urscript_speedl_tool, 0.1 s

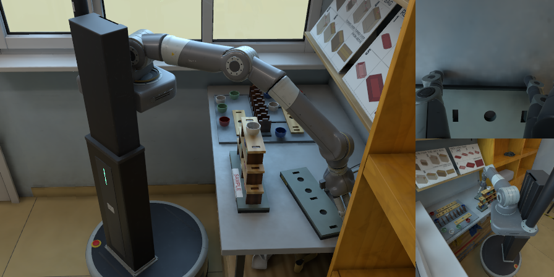R 474 990 1001, 26 97 5, 25 -1 -97, 152, tips 0 -92 176, 30 125 157, 0 90 178, -30 123 159. Base. Camera 1015, 1 58 82, 100 -1 0

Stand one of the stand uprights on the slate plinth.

speedl(in_tool([-0.052, 0.007, -0.012, 0.00, 0.00, 0.00]), a=5)
rq_move(0)
set_thumb([0.000, 0.000, 0.000])
set_index([0.000, 0.000, 0.000])
set_middle([0.000, 0.000, 0.000])
set_ring([0.000, 0.000, 0.000])
set_base([0.000, 0.000, 0.00])
